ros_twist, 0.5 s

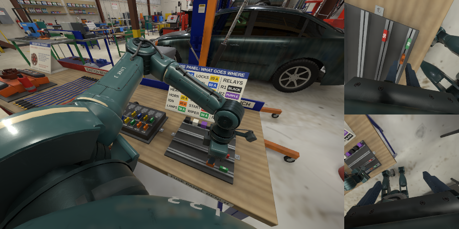R 393 -201 440, 0 0 -100, 0 -100 0, 110. L 361 109 82, 0 0 -100, -92 -40 0, 22. Base. Head 43 40. Camera 92 58 486, 56 52 -64, 68 -73 0

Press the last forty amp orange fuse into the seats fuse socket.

right_twist: {linear: {x: 0.000, y: 0.000, z: 0.000}, angular: {x: 0.00, y: 0.00, z: 0.00}}
right_gripper: {position: 0.110}
left_twist: {linear: {x: 0.000, y: -0.005, z: -0.028}, angular: {x: 0.01, y: 0.01, z: -0.12}}
left_gripper: {position: 0.022}
cmd_vel: {linear: {x: 0.000, y: 0.000}, angular: {z: 0.000}}
head: {pan: 0.00, tilt: 0.00}
